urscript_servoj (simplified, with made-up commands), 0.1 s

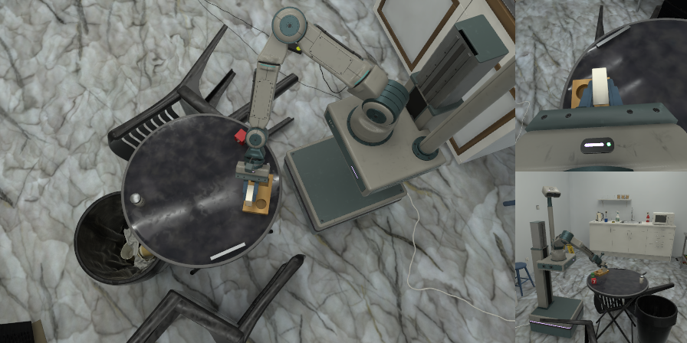R joints 55 65 56 123 6 2 88, 545 79 779, 37 66 -65, 87 -49 0, 22. Torso joints 462. Base. Camera 647 394 2058, -12 -29 -95, -93 36 1
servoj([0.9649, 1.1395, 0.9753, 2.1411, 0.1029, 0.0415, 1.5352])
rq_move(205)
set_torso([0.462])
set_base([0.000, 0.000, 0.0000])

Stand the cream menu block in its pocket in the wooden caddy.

servoj([0.9618, 1.1523, 0.9688, 2.1375, 0.0991, 0.0352, 1.5293])
rq_move(255)
set_base([0.000, 0.000, -0.0001])
